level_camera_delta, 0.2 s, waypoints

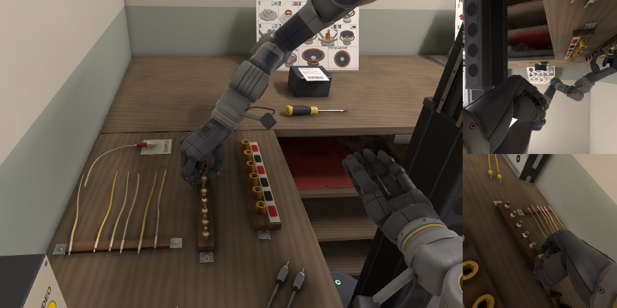R -49 470 588, -6 100 -4, -81 -7 -58, 3, tips 17 32 106, 19 57 107, 6 43 73, -10 40 65, -22 39 59. L 193 300 428, -46 -46 76, -39 -66 -64, 0, tips 14 -42 123, 21 -51 125, 4 -49 124, -12 -51 122, -27 -53 109. Base. Camera 493, 2 56 83, 100 -3 0

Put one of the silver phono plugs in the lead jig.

R503483503500500501497t501506498i501496498m500500498r500500498l501500498 L500500500t501498500i500503499m501500500r500500500l500500500 B500500500
